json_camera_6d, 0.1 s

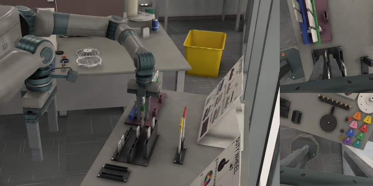R -255 130 1015, -2 89 46, -9 46 -88, 128. L 13 103 1605, -2 88 47, 97 13 -21, 21. Base. Camera 921, 2 -89 -46
{"right": {"position": [-0.255, 0.130, 1.015], "rotation": [0.996, 0.059, -0.071, -0.090, 0.458, -0.884], "gripper": 0.128}, "left": {"position": [0.013, 0.103, 1.605], "rotation": [0.250, -0.446, 0.859, 0.968, 0.135, -0.211], "gripper": 0.021}, "base": [0.000, 0.000, 0.000]}

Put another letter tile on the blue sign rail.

{"right": {"position": [-0.255, 0.130, 1.015], "rotation": [0.996, 0.059, -0.071, -0.090, 0.457, -0.885], "gripper": 0.128}, "left": {"position": [0.013, 0.117, 1.613], "rotation": [0.250, -0.445, 0.860, 0.968, 0.130, -0.214], "gripper": 0.021}, "base": [0.000, 0.000, 0.000]}
